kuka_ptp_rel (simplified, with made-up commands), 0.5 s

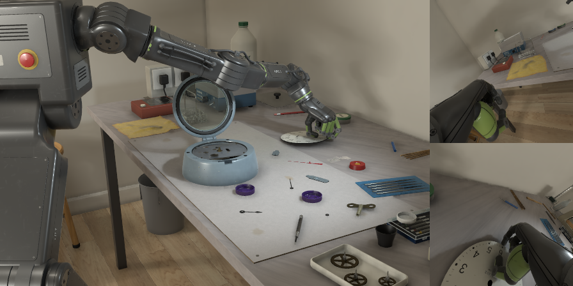R joints 29 61 -22 41 29 -73 90, 341 -768 4, 3 1 -100, -39 -92 -2, 14, tips 18 26 107, 18 66 108, 7 45 63, -10 43 56, -22 42 51. L joints 61 54 -101 123 -1 -36 87, 405 73 51, 16 -33 -93, -83 46 -31, 3, tips 17 -34 107, 18 -60 107, 6 -43 74, -10 -40 66, -21 -39 59. Torso joints 397. Base. Camera -1248 -559 554, 94 7 -33, 6 -100 -4

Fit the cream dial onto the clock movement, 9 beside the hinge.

R: PTP_REL {A1 -0.40, A2 0.24, A3 0.17, A4 0.60, A5 0.19, A6 -0.28, A7 0.17}
R: GRIP(0.0)
L: GRIP(2.9)
